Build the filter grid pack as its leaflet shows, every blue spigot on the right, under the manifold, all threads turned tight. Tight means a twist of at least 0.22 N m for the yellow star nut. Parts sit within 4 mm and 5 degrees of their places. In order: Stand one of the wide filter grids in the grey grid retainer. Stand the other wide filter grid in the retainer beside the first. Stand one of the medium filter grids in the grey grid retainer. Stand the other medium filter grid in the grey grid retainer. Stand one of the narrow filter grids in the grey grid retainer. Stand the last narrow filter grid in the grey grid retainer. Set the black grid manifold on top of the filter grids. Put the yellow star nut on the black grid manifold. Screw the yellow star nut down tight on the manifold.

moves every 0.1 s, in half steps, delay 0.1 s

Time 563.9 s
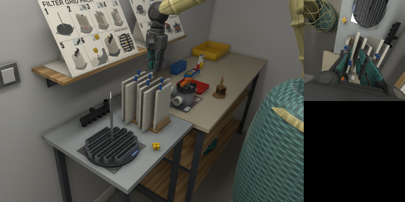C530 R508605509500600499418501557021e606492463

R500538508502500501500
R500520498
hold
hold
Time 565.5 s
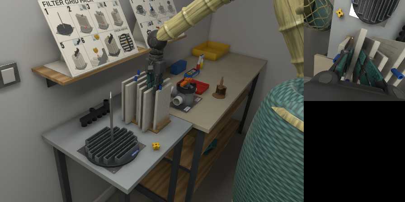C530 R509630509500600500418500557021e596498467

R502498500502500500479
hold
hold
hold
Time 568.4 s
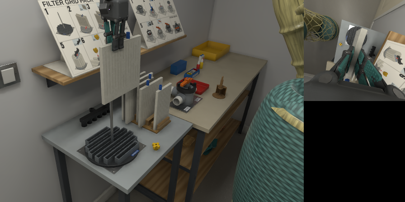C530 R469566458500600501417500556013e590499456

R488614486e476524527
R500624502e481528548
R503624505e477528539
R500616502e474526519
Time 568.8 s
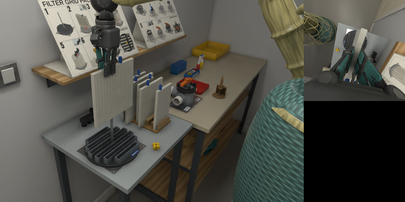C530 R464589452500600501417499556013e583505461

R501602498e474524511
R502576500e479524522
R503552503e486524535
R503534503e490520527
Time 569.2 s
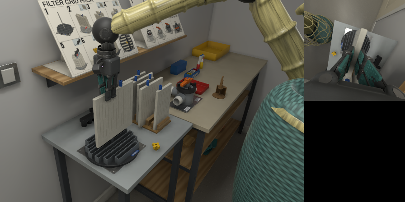C530 R464611452500600500417500556013e578510466

R500522500e492512510
R499510496e494504501
hold
hold
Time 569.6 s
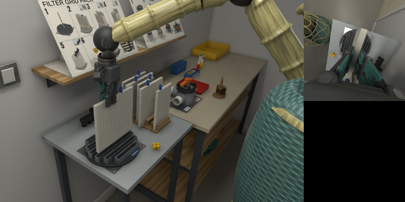C530 R464617452500600500417500556013e576513469

hold
R500508500
R500516498502500500500
R500524500
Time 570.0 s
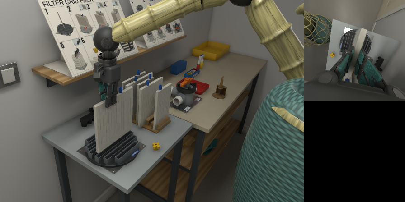C530 R464617453500600500417500556013e576513470

R500526500
R500530500
R500532500
R500528500e489514507
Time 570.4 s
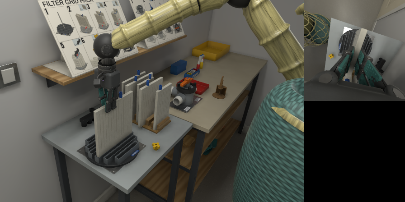C530 R464624453500600501417499556013e573515469

R500522500
R500510500
hold
hold
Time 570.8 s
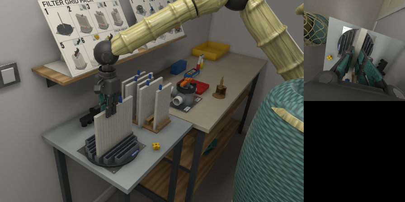C530 R464628453500600501417499556013e572517470

hold
R500500500500500500510
R500500500500500500506
hold
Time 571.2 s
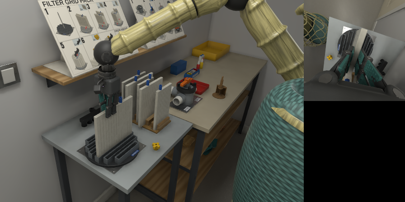C530 R464628453500600501417499556020e572517470

hold
R500498500
R500488500
R500472498
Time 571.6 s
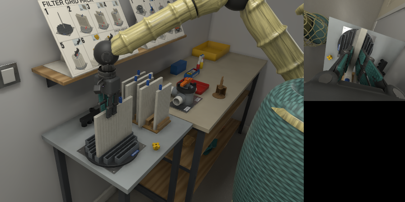C530 R464628453500600501417499556020e572517470

R499448496
R499424494e519480495
R499402496e526476496
R501392506e530474496
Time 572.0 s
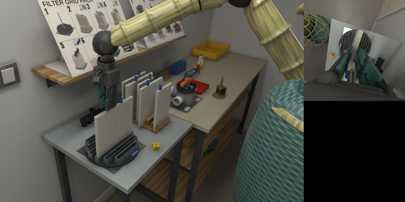C530 R464615452500600501417499556020e577512468

R517422541e535480518
R531462581e540488543
R540492608e544494559
R544506617e543500563
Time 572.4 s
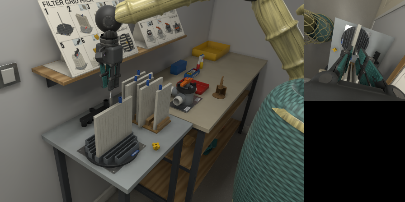C530 R468600464500600501417499556020e586509476

R543510613e542506561
R545512610e540508560
R543514613e540508558
R544512615e539510556
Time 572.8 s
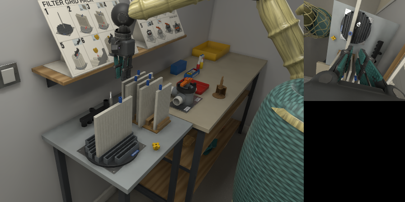C530 R476602485500600501417499556020e593510486

R543512613e539514554
R542512609e538516552
R543512611e538518550
R543510611e535520549
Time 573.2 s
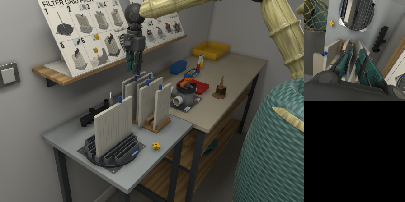C530 R487605514500600501417499556020e604514502

R541514605500500500500e532522545
R536518594e527522541
R525536564e512522532
R512552532e500520523
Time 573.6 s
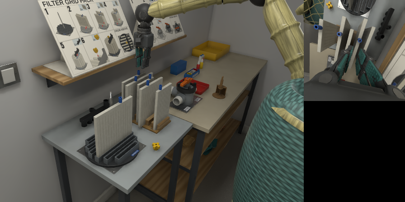C530 R495609536500600500417500556020e610519511

R502548510
R500532502
R500514498
hold
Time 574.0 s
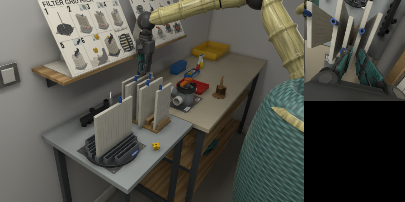C530 R496618539500600500417500556020e608521513

R500500498
hold
hold
hold
R500510502
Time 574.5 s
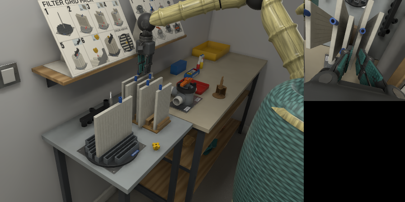C530 R496618538500600501417499556020e608521513

R502522501500502500500
R502536501
R500544502e493518512
R500540500
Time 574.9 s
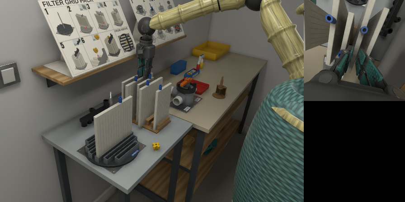C530 R497626539500600500418500557020e607523514

R500528500
R500514500
hold
hold
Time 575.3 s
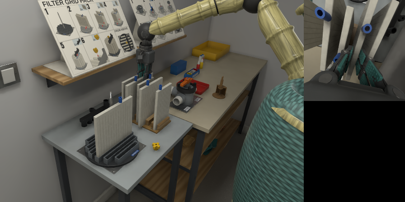C530 R497630539500600501418500557020e606525515

R500498498500500500480
hold
hold
R500500500
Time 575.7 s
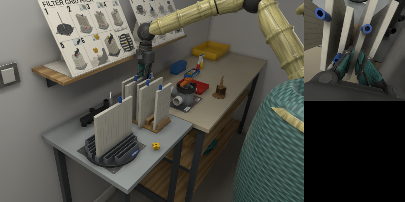C530 R497630539500600501418500557014e606525515

hold
hold
hold
R500488500
R500470500
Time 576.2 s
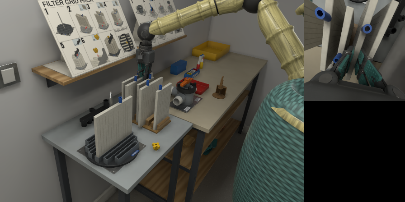C530 R497629539500600500418500557013e606524515

R501440498e515482492
R501416498e520476489
R500394500e520470482
R500380500e519468477
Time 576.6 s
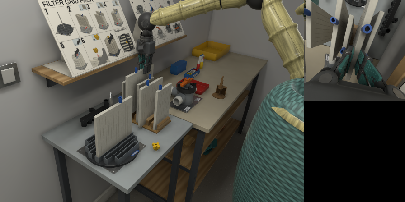C530 R497612539500600501418499557013e610519512

R500374498e516470475
R500372498e512472474
R500372498e508474473
R500374500e501476473
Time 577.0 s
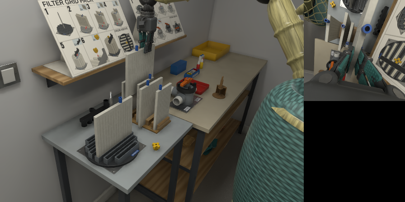C530 R497584539500600500418500557013e613513506

R500376498e497478472
R498380492500496500500e491482473
R491402473500478500500e488488478
R482430455500456500500e488494485
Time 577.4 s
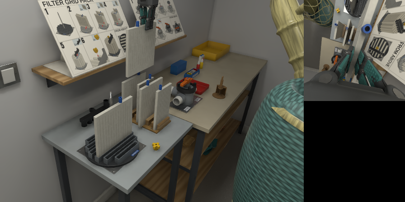C530 R496559536500600500414500551013e612509501

R476462438502434500500e490498492
R473482426500420500500e491504498
R471492419500416500500e488506501
R472494416500416500500e486508502
